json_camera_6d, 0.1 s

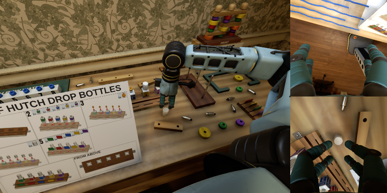R 89 25 564, 0 68 74, -14 73 -67, 24, tips 19 -20 131, 19 20 131, -19 20 131, -19 -20 131. L -488 220 174, 0 67 74, 86 -37 34, 112, tips 19 66 131, 19 -66 131, -19 -66 131, -19 66 131. Base. Head -30 48. Camera 519, 0 -67 -74
{"right": {"position": [0.089, 0.025, 0.564], "rotation": [0.991, 0.099, -0.094, -0.136, 0.729, -0.671], "gripper": 0.024, "thumb": [0.019, -0.020, 0.131], "index": [0.019, 0.020, 0.131], "middle": [-0.019, 0.020, 0.131], "ring": [-0.019, -0.020, 0.131]}, "left": {"position": [-0.488, 0.220, 0.174], "rotation": [-0.506, -0.636, 0.582, 0.862, -0.374, 0.341], "gripper": 0.112, "thumb": [0.019, 0.066, 0.131], "index": [0.019, -0.066, 0.131], "middle": [-0.019, -0.066, 0.131], "ring": [-0.019, 0.066, 0.131]}, "base": [0.000, 0.000, 0.000], "head": [-0.531, 0.830]}

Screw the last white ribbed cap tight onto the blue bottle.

{"right": {"position": [0.087, 0.035, 0.575], "rotation": [0.999, -0.021, 0.025, 0.032, 0.736, -0.677], "gripper": 0.024, "thumb": [0.018, -0.020, 0.131], "index": [0.019, 0.020, 0.131], "middle": [-0.019, 0.020, 0.131], "ring": [-0.019, -0.020, 0.131]}, "left": {"position": [-0.487, 0.220, 0.174], "rotation": [-0.506, -0.636, 0.583, 0.862, -0.374, 0.341], "gripper": 0.112, "thumb": [0.019, 0.066, 0.131], "index": [0.019, -0.066, 0.131], "middle": [-0.019, -0.066, 0.131], "ring": [-0.019, 0.066, 0.131]}, "base": [0.000, 0.000, 0.000], "head": [-0.530, 0.830]}
